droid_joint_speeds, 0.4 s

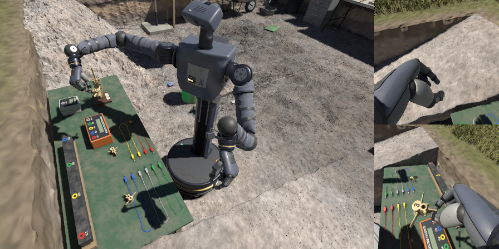R joints 93 92 -88 83 -51 73 156, 444 -496 1125, -14 43 -89, 94 33 1, 0, tips 15 39 124, 16 54 125, 7 45 63, -10 43 56, -22 41 51. L joints 41 28 -9 110 9 -108 78, 608 330 1127, 44 -26 -86, -46 -88 3, 8, tips 15 -30 124, 16 -63 125, 6 -44 74, -10 -40 66, -21 -39 60. Torso joints 761. Base. Camera 992 396 1831, -62 -31 -72, -48 87 4

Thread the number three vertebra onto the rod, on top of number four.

[-0.11, 0.40, 0.09, 0.12, -0.28, -0.44, 0.63, 1.00, 0.000, 0.000, 0.000, 0.000, 0.000, 0.000, 0.000, 0.000, 0.000, 0.000, 0.000, 0.000, 0.000, 0.000, 0.000, 0.00, 0.00, 0.00, 0.00, 0.00, 0.00, 0.00, 0.92, 0.000, 0.000, 0.000, 0.000, 0.000, 0.000, 0.000, 0.000, 0.000, 0.000, 0.000, 0.000, 0.000, 0.000, 0.000, 0.000, 0.000, 0.000, 0.000]
